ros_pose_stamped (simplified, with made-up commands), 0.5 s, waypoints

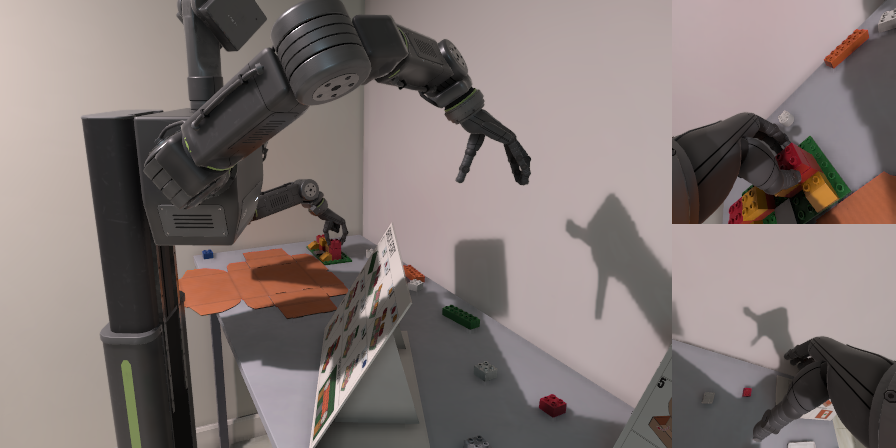R 556 -112 409, 0 0 -100, 100 0 0, 81, tips 13 -10 103, 18 89 104, 3 90 105, -11 90 102, -24 88 86. L 267 604 65, -1 1 -100, -92 -39 1, 25, tips 12 -19 104, 20 -57 106, 5 -57 105, -9 -36 47, -18 -35 43. Base. Camera 325 -977 570, -3 96 -27, 100 3 0
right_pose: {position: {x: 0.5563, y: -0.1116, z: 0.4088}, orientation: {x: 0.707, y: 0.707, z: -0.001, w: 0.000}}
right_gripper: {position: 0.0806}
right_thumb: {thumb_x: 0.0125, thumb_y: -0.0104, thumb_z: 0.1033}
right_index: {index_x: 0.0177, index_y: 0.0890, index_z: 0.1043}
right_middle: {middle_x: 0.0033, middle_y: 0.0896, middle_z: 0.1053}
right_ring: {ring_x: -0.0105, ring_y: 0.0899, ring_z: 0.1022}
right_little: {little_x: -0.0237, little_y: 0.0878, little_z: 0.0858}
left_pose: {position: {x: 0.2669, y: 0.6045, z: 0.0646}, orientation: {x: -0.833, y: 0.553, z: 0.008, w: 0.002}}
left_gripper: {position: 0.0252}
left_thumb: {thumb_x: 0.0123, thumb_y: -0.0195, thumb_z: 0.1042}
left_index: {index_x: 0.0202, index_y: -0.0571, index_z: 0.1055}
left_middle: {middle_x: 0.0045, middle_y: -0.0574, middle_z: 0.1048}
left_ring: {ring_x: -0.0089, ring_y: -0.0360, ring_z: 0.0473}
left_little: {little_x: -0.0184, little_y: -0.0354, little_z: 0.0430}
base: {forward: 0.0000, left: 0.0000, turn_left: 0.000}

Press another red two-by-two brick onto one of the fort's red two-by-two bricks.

right_pose: {position: {x: 0.5571, y: -0.1112, z: 0.4085}, orientation: {x: 0.707, y: 0.707, z: -0.001, w: 0.000}}
left_pose: {position: {x: 0.2669, y: 0.6044, z: 0.0580}, orientation: {x: -0.833, y: 0.553, z: 0.008, w: 0.000}}
left_gripper: {position: 0.0107}
left_thumb: {thumb_x: 0.0151, thumb_y: -0.0402, thumb_z: 0.0971}
left_index: {index_x: 0.0187, index_y: -0.0456, index_z: 0.1024}
left_middle: {middle_x: 0.0058, middle_y: -0.0470, middle_z: 0.1011}
left_ring: {ring_x: -0.0091, ring_y: -0.0362, ring_z: 0.0472}
left_little: {little_x: -0.0176, little_y: -0.0340, little_z: 0.0445}
base: {forward: -0.0004, left: 0.0001, turn_left: 0.000}
